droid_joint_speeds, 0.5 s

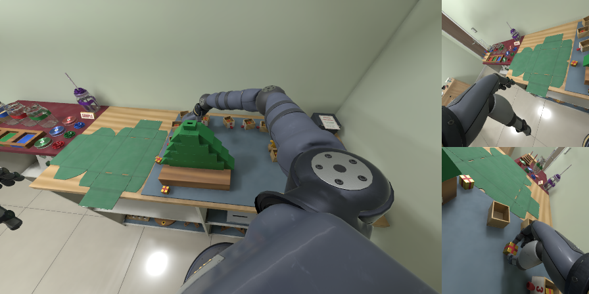R joints 77 45 -102 58 120 -36 -43, 666 -325 39, 0 0 -100, 78 63 0, 13, tips 15 27 124, 15 66 126, 7 44 73, -10 40 66, -21 39 59. L joints 112 56 -90 130 76 -86 74, 460 180 332, 0 0 -100, -100 0 0, 96, tips 15 12 123, 21 -106 124, 4 -106 125, -13 -107 122, -28 -104 102. Torso joints 751. Base. Head -42 50. Camera 108 -51 618, 48 -43 -77, -67 -74 0

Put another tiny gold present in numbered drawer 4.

[0.10, 0.04, 0.01, 0.09, -0.05, -0.09, 0.05, 1.00, 0.000, 0.007, -0.002, 0.000, -0.004, -0.002, 0.000, 0.000, -0.007, 0.000, 0.000, -0.005, -0.001, -0.001, -0.006, 0.00, 0.00, 0.00, 0.00, 0.00, 0.00, 0.00, 0.00, 0.000, 0.000, 0.000, 0.000, 0.000, 0.000, 0.000, 0.000, 0.000, 0.000, 0.000, 0.000, 0.000, 0.000, 0.000, 0.000, 0.000, 0.000, 0.000, 0.00, 0.00]
